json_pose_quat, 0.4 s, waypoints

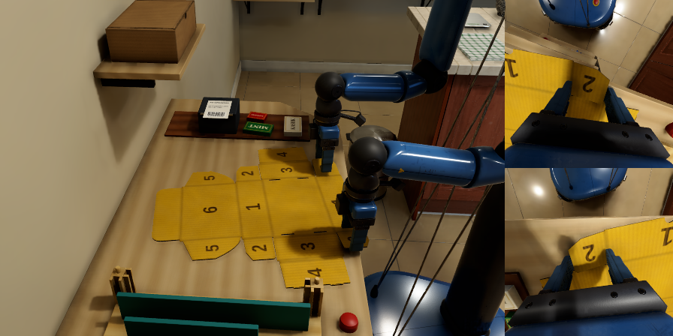R 414 -126 28, 0 5 -100, 6 100 5, 62. L 432 174 28, 0 -5 -100, 5 100 -5, 62. Base. Camera 771 907 755, -12 -81 -57, -99 15 0
{"right": {"position": [0.414, -0.126, 0.028], "rotation": [0.000, 0.030, 0.999, 0.026], "gripper": 0.062}, "left": {"position": [0.432, 0.174, 0.028], "rotation": [0.001, -0.026, -0.999, 0.026], "gripper": 0.062}, "base": [0.000, 0.000, 0.000]}

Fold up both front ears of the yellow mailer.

{"right": {"position": [0.415, -0.112, 0.057], "rotation": [0.001, 0.031, 0.999, 0.042], "gripper": 0.047}, "left": {"position": [0.431, 0.160, 0.057], "rotation": [0.002, -0.027, -0.999, 0.042], "gripper": 0.048}}
